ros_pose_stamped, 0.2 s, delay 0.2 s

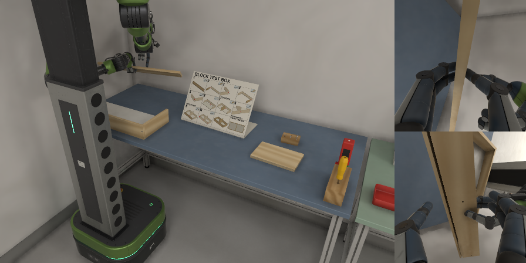R 538 142 278, -59 -18 -79, -74 -27 62, 105, tips 0 -62 146, 12 60 147, -12 61 147. L 471 176 249, 69 26 -67, 63 22 74, 8, tips 0 14 144, 12 -11 146, -12 -11 147. Base. Camera -986 -1157 905, 74 44 -50, 51 -86 -1
right_pose: {position: {x: 0.5375, y: 0.1422, z: 0.2778}, orientation: {x: 0.772, y: -0.545, z: -0.201, w: 0.258}}
right_gripper: {position: 0.1050}
right_thumb: {thumb_x: 0.0000, thumb_y: -0.0617, thumb_z: 0.1455}
right_index: {index_x: 0.0115, index_y: 0.0603, index_z: 0.1467}
right_middle: {middle_x: -0.0115, middle_y: 0.0606, middle_z: 0.1467}
left_pose: {position: {x: 0.4706, y: 0.1762, z: 0.2494}, orientation: {x: 0.526, y: 0.748, z: 0.335, w: 0.229}}
left_gripper: {position: 0.0079}
left_thumb: {thumb_x: 0.0000, thumb_y: 0.0141, thumb_z: 0.1437}
left_index: {index_x: 0.0115, index_y: -0.0105, index_z: 0.1459}
left_middle: {middle_x: -0.0115, middle_y: -0.0112, middle_z: 0.1467}
base: {forward: 0.0000, left: 0.0000, turn_left: 0.000}

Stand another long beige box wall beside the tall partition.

right_pose: {position: {x: 0.5371, y: 0.1420, z: 0.3229}, orientation: {x: 0.772, y: -0.545, z: -0.201, w: 0.259}}
right_gripper: {position: 0.1058}
right_thumb: {thumb_x: 0.0000, thumb_y: -0.0618, thumb_z: 0.1455}
right_index: {index_x: 0.0115, index_y: 0.0607, index_z: 0.1467}
right_middle: {middle_x: -0.0115, middle_y: 0.0609, middle_z: 0.1467}
left_pose: {position: {x: 0.4699, y: 0.1762, z: 0.2951}, orientation: {x: 0.524, y: 0.746, z: 0.338, w: 0.233}}
left_gripper: {position: 0.0000}
left_thumb: {thumb_x: 0.0000, thumb_y: -0.0219, thumb_z: 0.1206}
left_index: {index_x: 0.0115, index_y: 0.0191, index_z: 0.1284}
left_middle: {middle_x: -0.0115, middle_y: 0.0222, middle_z: 0.1274}
